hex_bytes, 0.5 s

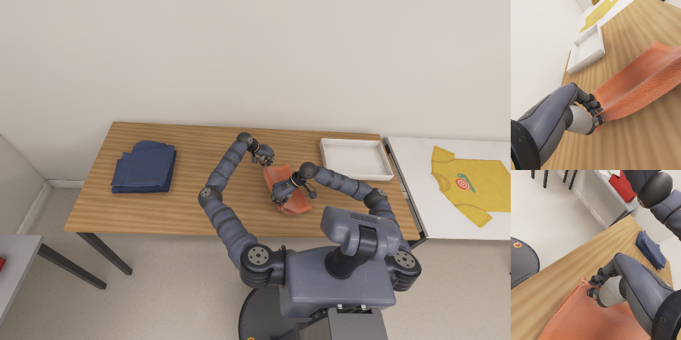R 184 1046 596, 2 100 0, -95 2 -30, 1, tips 15 32 124, 21 49 125, 4 48 126, -13 48 122, -28 49 109. L 123 1046 820, 5 100 1, -96 5 -29, 3, tips 18 -37 124, 23 -55 126, 5 -55 126, -13 -47 121, -28 -49 109. Base. Camera 1152, 5 80 60, 100 -7 0

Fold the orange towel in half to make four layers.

7FF8D0959800800800FFF8008008008008008008008008008008008008008008008008DF94B800800800FFF800800800800800800800800800800800800800800800800800800
